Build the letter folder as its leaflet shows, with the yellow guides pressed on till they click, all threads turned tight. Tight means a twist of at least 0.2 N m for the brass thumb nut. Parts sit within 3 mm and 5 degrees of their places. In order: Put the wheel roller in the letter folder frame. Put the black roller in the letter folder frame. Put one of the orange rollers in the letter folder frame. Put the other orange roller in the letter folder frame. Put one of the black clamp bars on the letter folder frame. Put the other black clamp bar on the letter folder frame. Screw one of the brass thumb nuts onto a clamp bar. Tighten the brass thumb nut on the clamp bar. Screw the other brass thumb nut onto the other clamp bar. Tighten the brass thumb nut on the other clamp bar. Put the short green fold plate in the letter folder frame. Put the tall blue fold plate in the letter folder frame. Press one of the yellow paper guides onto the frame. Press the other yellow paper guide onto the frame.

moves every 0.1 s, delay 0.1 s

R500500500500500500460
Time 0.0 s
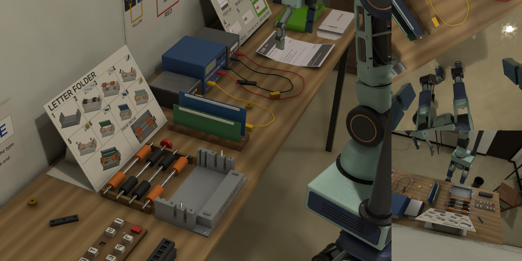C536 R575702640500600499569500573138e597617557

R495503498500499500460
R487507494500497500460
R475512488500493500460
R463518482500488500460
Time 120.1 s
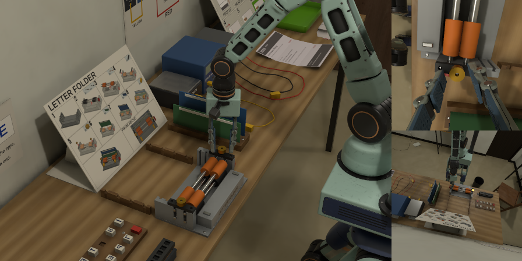C536 R521764591501600501401501488040e576628575

R500500500500448500500
R500500500500448499500
R500500500500449499500
R500500500500452499500
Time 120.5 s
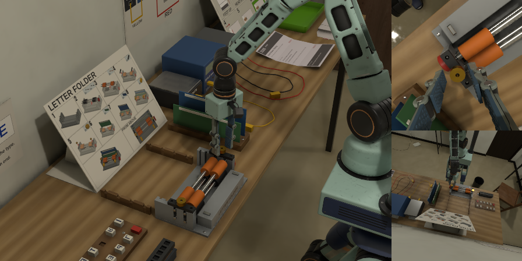C536 R520763591501600501439501421040e580629581

R501500500500470500500
R500500500500490500500
hold
R499500500499500500500
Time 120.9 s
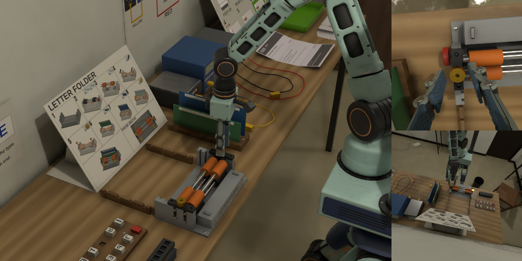C536 R521763591501600501472502404041e581630584

hold
hold
R500501499500500500460
hold
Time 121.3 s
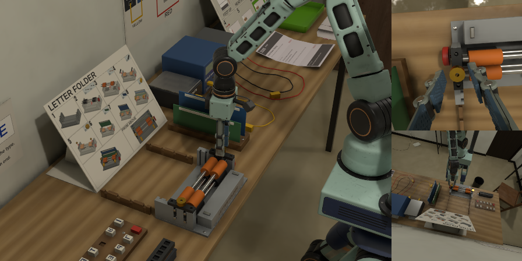C536 R520763591501600501472501404040e581630584

R501500500
hold
hold
hold
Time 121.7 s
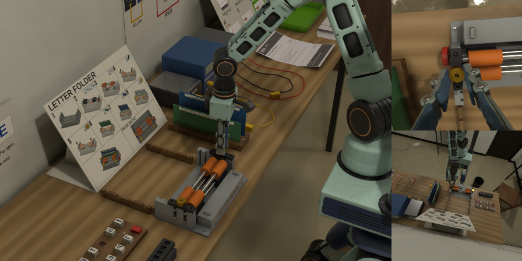C536 R520764591501600501472501404024e581630584

R500499500500504500500
R500500500500524500500
R500500500501545500500
R501500500501554500500
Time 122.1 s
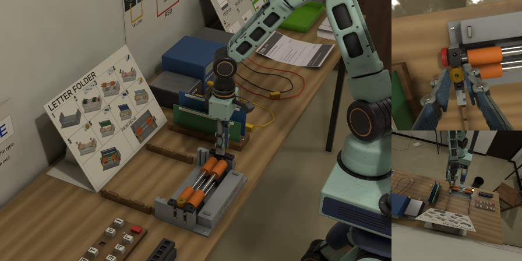C536 R520764591501600501449501414024e579629581

R501500500500556501500
R501500500500555501500
R501500500500556500500
R501500501500556500500
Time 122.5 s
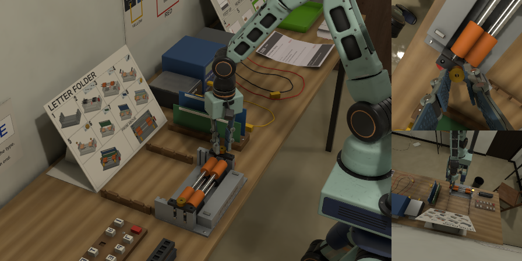C536 R520764591500600501402500481024e576628575

R501500501500555500500
R501500501500555500500
R501500500501556500500
R501500500501556500500
